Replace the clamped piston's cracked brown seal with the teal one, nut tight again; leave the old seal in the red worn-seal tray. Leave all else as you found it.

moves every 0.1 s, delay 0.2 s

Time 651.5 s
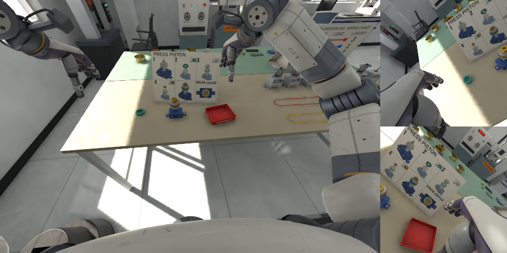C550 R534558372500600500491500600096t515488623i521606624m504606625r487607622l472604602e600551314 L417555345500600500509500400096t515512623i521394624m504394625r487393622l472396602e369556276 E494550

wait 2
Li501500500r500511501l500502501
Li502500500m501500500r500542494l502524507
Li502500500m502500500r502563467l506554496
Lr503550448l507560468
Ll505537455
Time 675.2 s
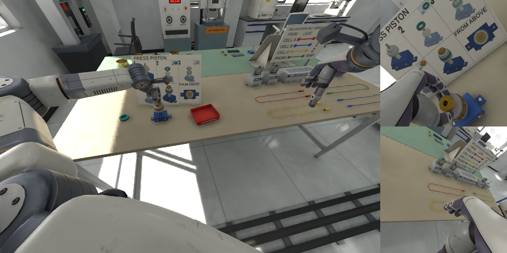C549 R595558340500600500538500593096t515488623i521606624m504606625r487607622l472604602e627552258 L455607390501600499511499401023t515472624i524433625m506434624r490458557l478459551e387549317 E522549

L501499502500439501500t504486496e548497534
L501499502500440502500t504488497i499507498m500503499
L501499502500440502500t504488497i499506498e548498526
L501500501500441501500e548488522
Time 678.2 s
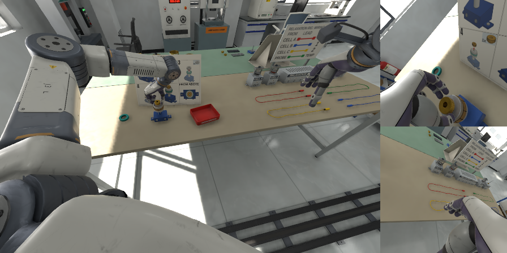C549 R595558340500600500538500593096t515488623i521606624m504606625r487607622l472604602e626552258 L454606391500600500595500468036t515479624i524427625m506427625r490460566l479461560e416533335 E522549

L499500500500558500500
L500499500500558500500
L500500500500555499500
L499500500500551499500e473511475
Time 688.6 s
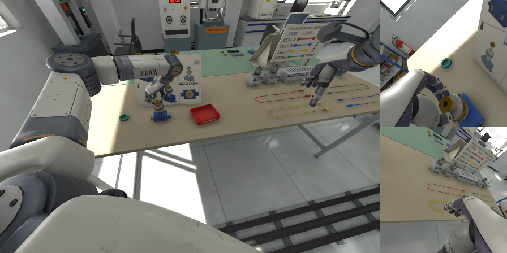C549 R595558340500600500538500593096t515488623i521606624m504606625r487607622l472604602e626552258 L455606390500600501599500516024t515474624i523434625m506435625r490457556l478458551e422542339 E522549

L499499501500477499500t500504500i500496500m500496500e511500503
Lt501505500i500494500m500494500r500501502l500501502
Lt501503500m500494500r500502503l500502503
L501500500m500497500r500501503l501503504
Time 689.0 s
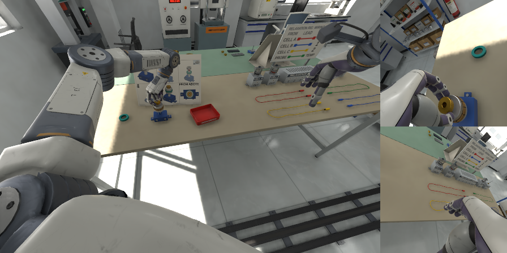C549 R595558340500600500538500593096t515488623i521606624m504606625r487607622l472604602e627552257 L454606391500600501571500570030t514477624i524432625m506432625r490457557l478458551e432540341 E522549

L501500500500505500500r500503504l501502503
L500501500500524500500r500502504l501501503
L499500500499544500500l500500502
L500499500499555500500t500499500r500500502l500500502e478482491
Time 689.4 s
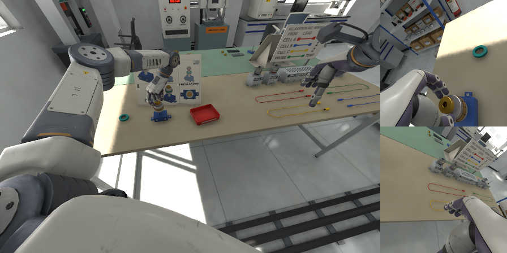C549 R595558340500600500538500593096t515488623i521606624m504606625r487607622l472604602e626552258 L454606391500600500572500569038t515480624i524428625m506427625r490460561l479461555e432540341 E522549

L500499500500557500500l500500502
L500500500500557500500r500499501e468485486
L500501500500556500500r500499501
L501500499500557500500r500499501l500500501e454503480
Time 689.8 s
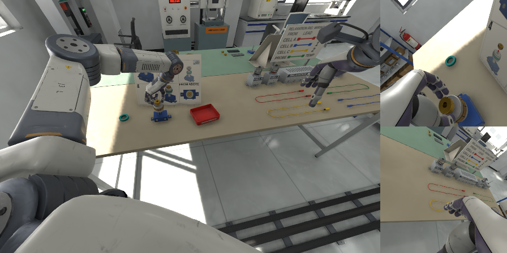C549 R595558340500600500538500593096t515488623i521606624m504606625r487607622l472604602e626552258 L454606391500600500600500507037t515479624i524427625m506427625r490461564l479461558e423534338 E522549

L501500499500557500500e448517477
L500499500500557499500r500500501
L499500500500556499500
L499500500500556499500
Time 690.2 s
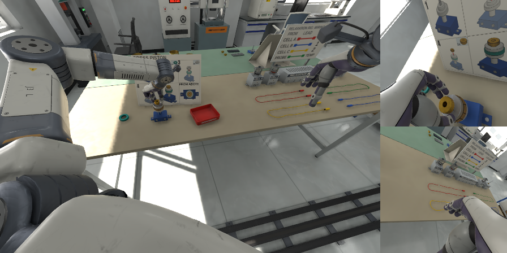C549 R595558340500600500538500593096t515488623i521606624m504606625r487607622l472604602e626552258 L455606391500600500574500433037t515479624i524427625m506427625r490460565l478461560e406534330 E522549

L499500500500555500500e465512471
L499500501501550499500
L499500501501545499500
L499501501500541499500
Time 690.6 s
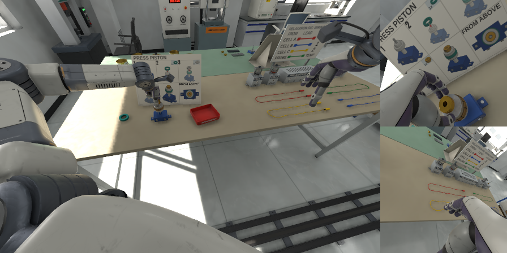C549 R595558340500600500538500593096t515488623i521606624m504606625r487607622l472604602e627552258 L455606390499600499504499400037t515479624i524427625m506427625r490460566l478461560e389540319 E522549

L499500501499539499500
L499500501499538499500
L499500501500538499500
L500500501500538499500e505511507
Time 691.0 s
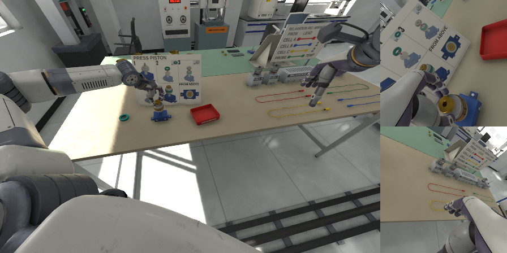C549 R595558340500600500538500593096t515488623i521606624m504606625r487607622l472604602e627552258 L455606390499600500446499416037t515479624i524427625m506427625r490460566l478461560e384543313 E522549

L500500501500539499500e509516512
L500500501500543500500t500495500i500504500m500505500
L499500500500549500500
L500500500500554500500m500505500
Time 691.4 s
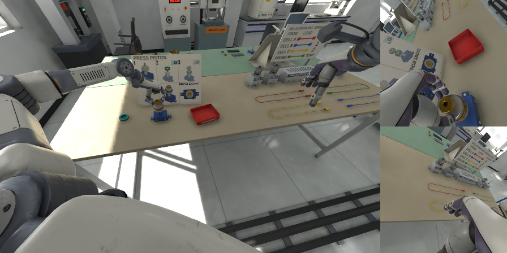C549 R595558340500600500538500593096t515488623i521606624m504606625r487607622l472604602e626552258 L455605391500600500411500454037t515479624i524427625m506427625r490460566l478461560e386547316 E522549

L501501500500555500500t500497500i500504500m500503500
L501500500500537500500t500492499i500503500m500504499r500500499l501500499
L500500500499496500500t502479494i499508498m500509496r500500497l501499498
L499500500500461501500t503469488i498512496m499513494l501500497
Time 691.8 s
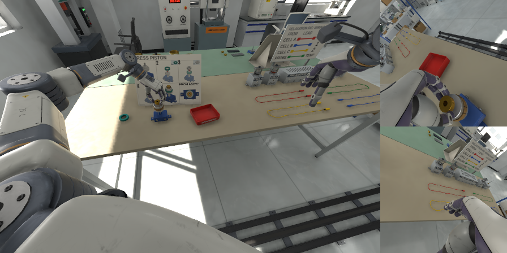C549 R595558340500600500538500593096t515488623i521606624m504606625r487607622l472604602e626552258 L455606391500600501403500524027t515474624i524432625m506432625r490460566l478461560e398551327 E522549

L499499499500447501500t502475491i499510497m499510496r500500497l501500497e462493467
L500499499500446500500t502479493m500510497r500500497
L501499499501451499500t503482494r500500497l501500497
L501499499501455500500t503485496i498508498m500508498r500500497
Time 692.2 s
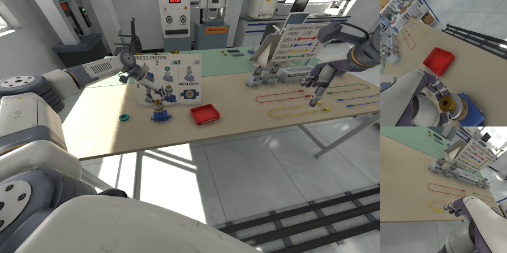C549 R595558340500600500538500593096t515488623i521606624m504606625r487607622l472604602e627552258 L455606391499600500400499492023t515471624i524433625m505434624r490460563l479461557e392550322 E522549

L501499499501457500500t503487497i498506499m500506498r500500497l500500498
L501499500501458500500t503490498i499504500m500505499r500499497l500500498
L501499500500459500500t503492498i499503499m500503499l500499498
L501499500500458500500t503494498i499502499m500502499
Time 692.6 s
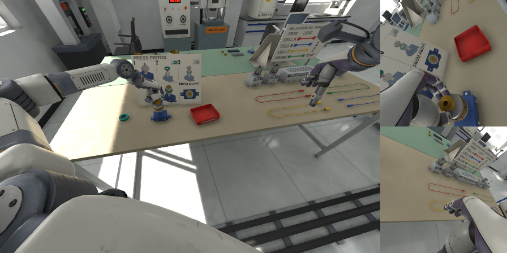C549 R595558340500600500538500593096t515488623i521606624m504606625r487607622l472604602e626552258 L454605391499600499421499439023t514472624i524433625m506435625r490460560l480461554e383549313 E522549

L502499500501456500500t502495499m500502499r499498500l500499500
L502499500501453501500t502494499l500499501
L501499501501448501500t502489498i500505499m500505499e523493524
L501499501501444501500t503482495i499508498m500508497
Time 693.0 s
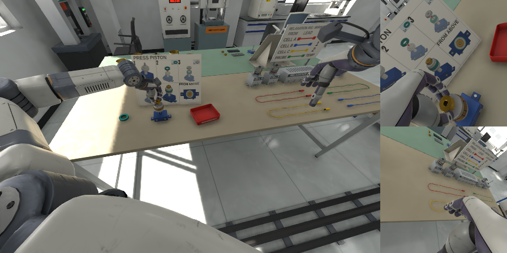C549 R595558340500600500538500593096t515488623i521606624m504606625r487607622l472604602e627552258 L454605390500600499475499403025t515473624i523433625m506434625r490459557l479460552e384548314 E522549

L501498501501442501500t503482495r500499499l500499499
L501499502500443501500t503483496m500507498e544494533
L501498502500442501500t503485496m500506498r500499498
L501498502500442501500t503486497i500506499m500505499l500500499
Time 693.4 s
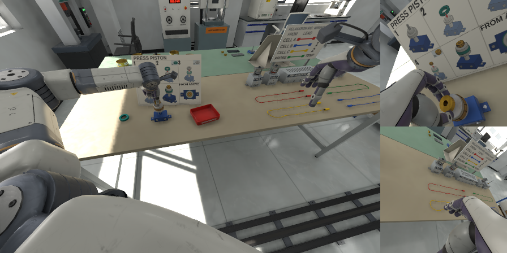C549 R595558340500600500538500593096t515488623i521606624m504606625r487607622l472604602e627552258 L454606390501600500548499412024t514473624i523433625m506435625r490458558l478459553e395547325 E522549

L501499502500442501500t504488497i500504499m500504499e546493523
L501499501500443502500t504490498i500503500m500503499e547482519
L500498501500443502500t504493498m500502499e547475515
L499498502500442501500t503494499i499502500r500500501l501500501e542482511
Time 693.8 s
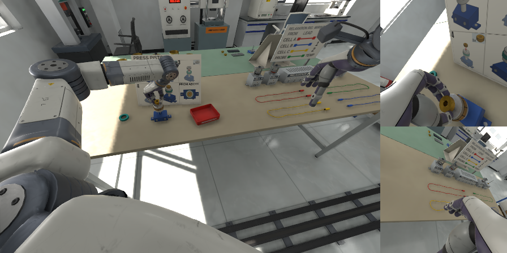C549 R595558340500600500538500593096t515488623i521606624m504606625r487607622l472604602e626552258 L455605390501600499596498474024t514473624i524434625m506435625r490457556l478458551e413545335 E522549

L499497502501442501500t502496499m501501499r500501502l501501502e536493509
L499496502501450501500t501495499r500501503
L499494501500472501500t501494499m500502500l500501502
L499491501500490500500t501492499i499504499m500503500l500500501
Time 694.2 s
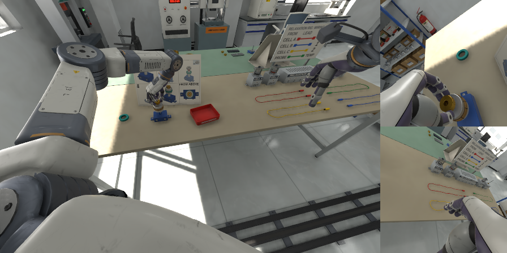C549 R595558340500600500538500593096t515488623i521606624m504606625r487607622l472604602e626552258 L455605390501600500586500551025t516473624i524432626m506434625r490457557l478459552e429539340 E522549

L500487500r500500499l500500499
L499485500t500495499i500503499m500502499e501489499
Lt500496499r499500500l501500500
L500497500r500500501l501500501
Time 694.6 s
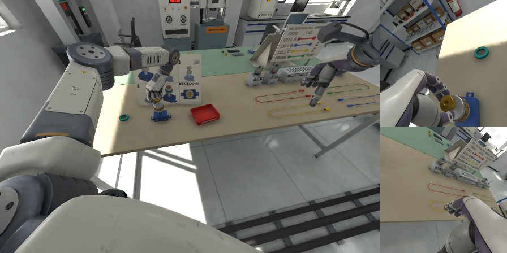C549 R595558340500600500538500593096t515488623i521606624m504606625r487607622l472604602e627552258 L455602391500600500571500571025t516473625i523432626m506434626r490458559l478459553e432539341 E522549

Lt499496499m500501500r500500502l501500502
Lr500501502
hold
L495495497500506500500l500501501
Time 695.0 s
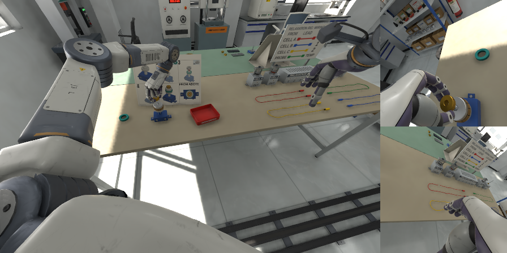C549 R595558340500600500538500593096t515488623i521606624m504606625r487607622l472604602e626552258 L455600391500600500571500571025t516474625i524432625m506434625r490458559l479460554e432537340 E522549

L489490494500514500500t501496499r500500501
L481491489500519500500
L474496486500520500500
L472503484500520500500t500495499m500502499
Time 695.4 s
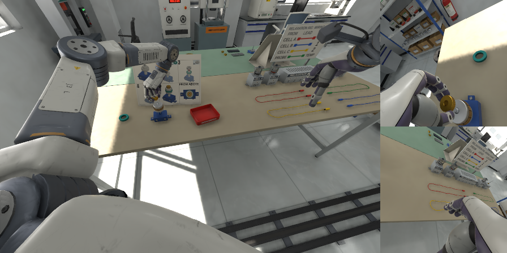C549 R595558340500600500538500593096t515488623i521606624m504606625r487607622l472604602e626552257 L453598389500600500577500564026t515473625i524432625m506434626r490459561l479460555e428535339 E522549

L473508485499520500500t500493498i499504499m500503499r500500499l500499499
L475514486499520501500r500499498
L478519488500519500500t501492498m500503499l501499498e472502486
L481525489500520500500t501491498i499505499m500504499r500499498l501499498
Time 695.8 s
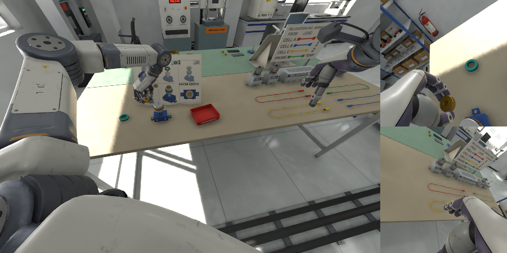C549 R595558340500600500538500593096t515488623i521606624m504606625r487607622l472604602e627552258 L442598384500600500592500539025t515473624i524432625m506434625r490459561l478460555e414533334 E522549

L485528491500520500500t501488497i499507498m500505498r500499497l500499498
L488530493500520500500l500499498
L491531495500520500500r500499498
L493533496500520500500e485519493
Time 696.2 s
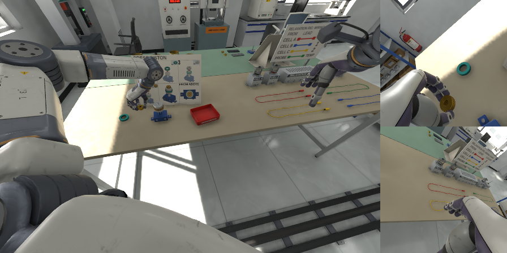C549 R595558340500600500538500593096t515488623i521606624m504606625r487607622l472604602e627552258 L434608379500600500599500512024t516473624i523432625m506434625r490458558l479459553e403535329 E522549

L496533497500520500500t501488497l500500499e487521494
L497531498500520500500r500500499e487521493
L498528499500519500500e490519494
L499522500500516500500e491516494
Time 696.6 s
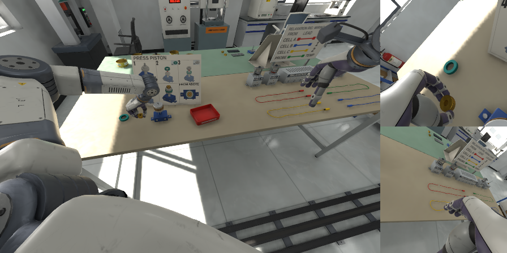C549 R595558340500600500538500593096t515488623i521606624m504606625r487607622l472604602e626552258 L431621378500600500599500484024t516473624i523433625m506435625r490457557l478458551e397542326 E522549

L500517500500513500500e494512496
L500511500501507500500
L500508500t500490498i499505499m500504499
L500505500t500496499i500502499m500502499
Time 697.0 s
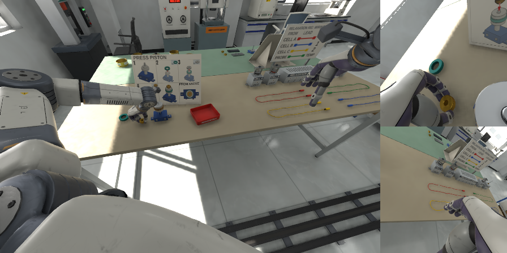C549 R595558340500600500538500593096t515488623i521606624m504606625r487607622l472604602e626552258 L430631377499600499592500461024t516473624i523433625m506435625r490457556l478458551e393548323 E522549

Lt500501500i500499500m500499500
Lt500503500i500497500m500497500
Lt500504500i500495500m500495500
Lt500505500i500495500m500493500r500501504l500501503
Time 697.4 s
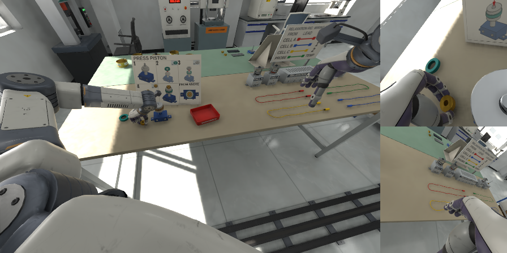C549 R595559340500600500538500593096t515488623i521606624m504606625r487607622l472604602e626552257 L430634377500600500591500459026t515474624i524432625m506434625r490457556l478458551e393550323 E522549

Li500497500m500495500
Lr500503504l501502506
Lr500501505
Lr500501505l500500503
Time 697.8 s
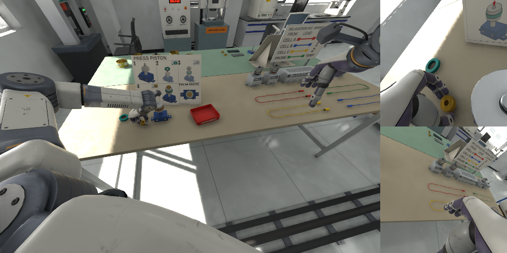C549 R595559340500600500538500593096t515488623i521606624m504606625r487607622l472604602e627552258 L431634377500600500591500459037t515479624i524427625m506427625r490458559l478459553e393550323 E522549

Lr500500504l500500502
Ll500500502
hold
Lr500500501
